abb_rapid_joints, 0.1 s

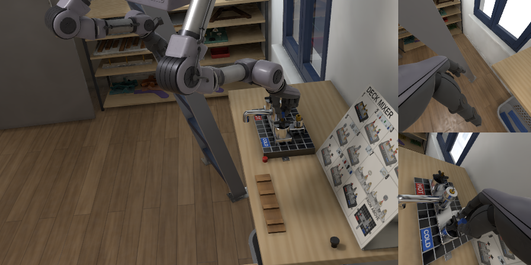R joints -48 8 125 6 -39 0, 205 -289 148, 0 0 -100, 100 9 0, 8, tips 15 36 125, 22 60 126, 5 58 125, -12 43 56, -28 40 51. L joints -61 5 139 3 -49 58, 158 250 219, 9 -53 -84, -70 -63 33, 96, tips 15 12 123, 26 -105 124, 5 -106 125, -16 -106 122, -40 -102 103. Torso joints 734. Base. Camera -726 -999 867, 52 65 -56, 74 -67 -10
T_ROB_R: MoveAbsJ [-48.4,8.4,124.7,6.0,-39.2,-0.4], vmax, fine, tool0;
T_ROB_R: g_MoveTo 8.4;
T_ROB_R: Set_thumb [14.7,35.6,124.6];
T_ROB_R: Set_index [21.5,59.8,126.2];
T_ROB_R: Set_middle [5.0,58.2,125.0];
T_ROB_R: Set_ring [-11.8,43.1,55.6];
T_ROB_R: Set_little [-27.7,40.1,50.9];
T_ROB_L: MoveAbsJ [-60.5,4.8,139.4,3.4,-49.0,58.3], vmax, fine, tool0;
T_ROB_L: g_MoveTo 96.0;
T_ROB_L: Set_thumb [15.0,12.0,123.1];
T_ROB_L: Set_index [25.9,-105.4,124.4];
T_ROB_L: Set_middle [5.0,-106.2,125.3];
T_ROB_L: Set_ring [-16.1,-106.3,121.7];
T_ROB_L: Set_little [-39.7,-102.0,103.2];
Set_torso [733.7];
Set_base [0.0,0.0,0.0];

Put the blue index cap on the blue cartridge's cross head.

T_ROB_R: MoveAbsJ [-47.8,8.1,123.2,6.2,-38.2,-0.8], vmax, fine, tool0;
T_ROB_R: g_MoveTo 0.0;
T_ROB_R: Set_thumb [17.2,54.5,117.5];
T_ROB_R: Set_index [20.6,47.6,121.8];
T_ROB_R: Set_middle [5.0,50.4,121.6];
T_ROB_R: Set_ring [-11.6,43.2,55.7];
T_ROB_R: Set_little [-27.3,39.4,51.4];
T_ROB_L: MoveAbsJ [-60.6,4.8,139.4,3.4,-49.0,58.4], vmax, fine, tool0;
Set_base [-0.1,0.1,0.0];
